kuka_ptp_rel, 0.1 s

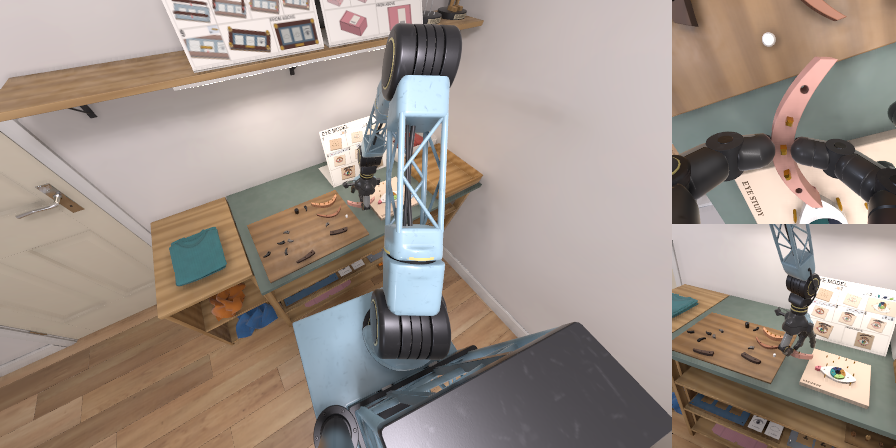R joints 22 42 3 110 -4 28 -3, 643 -208 79, 0 0 -100, 97 -23 0, 11, tips 0 -19 158, 30 94 176, 0 15 161, -30 95 176. Torso joints 522. Camera 8 176 904, 55 -21 -81, -36 -93 0

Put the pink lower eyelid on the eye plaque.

PTP_REL {A1 2.54, A2 0.64, A3 0.53, A4 -1.42, A5 -0.60, A6 1.01, A7 -4.33}
GRIP(0.0)
